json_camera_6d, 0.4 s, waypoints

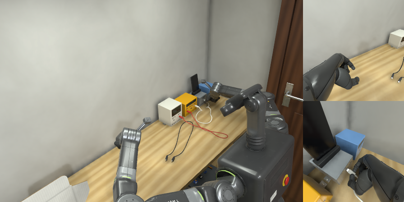R 385 9 1835, -37 67 64, 58 -37 72, 1, tips 20 34 107, 19 55 108, 6 45 62, -10 43 56, -22 42 51. L -86 204 1184, 28 61 74, 69 40 -60, 14, tips 15 -27 124, 15 -68 125, 6 -43 74, -10 -40 66, -22 -39 60. Base. Camera 1012, -7 -85 -52
{"right": {"position": [0.385, 0.009, 1.835], "rotation": [-0.727, -0.639, 0.252, 0.580, -0.373, 0.725], "gripper": 0.001, "thumb": [0.020, 0.034, 0.107], "index": [0.019, 0.055, 0.108], "middle": [0.006, 0.045, 0.062], "ring": [-0.010, 0.043, 0.056], "little": [-0.022, 0.042, 0.051]}, "left": {"position": [-0.086, 0.204, 1.184], "rotation": [0.664, -0.679, 0.312, 0.693, 0.403, -0.598], "gripper": 0.014, "thumb": [0.015, -0.027, 0.124], "index": [0.015, -0.068, 0.125], "middle": [0.006, -0.043, 0.074], "ring": [-0.010, -0.040, 0.066], "little": [-0.022, -0.039, 0.060]}, "base": [0.000, 0.000, 0.000]}

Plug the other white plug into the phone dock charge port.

{"right": {"position": [0.384, 0.008, 1.834], "rotation": [-0.705, -0.649, 0.284, 0.564, -0.272, 0.780], "gripper": 0.000, "thumb": [0.022, 0.049, 0.097], "index": [0.021, 0.047, 0.105], "middle": [0.006, 0.045, 0.063], "ring": [-0.011, 0.042, 0.056], "little": [-0.021, 0.041, 0.051]}, "left": {"position": [-0.086, 0.205, 1.183], "rotation": [0.664, -0.680, 0.311, 0.693, 0.403, -0.597], "gripper": 0.014, "thumb": [0.015, -0.026, 0.124], "index": [0.014, -0.068, 0.125], "middle": [0.006, -0.043, 0.074], "ring": [-0.010, -0.040, 0.066], "little": [-0.021, -0.039, 0.059]}, "base": [0.000, 0.000, 0.000]}
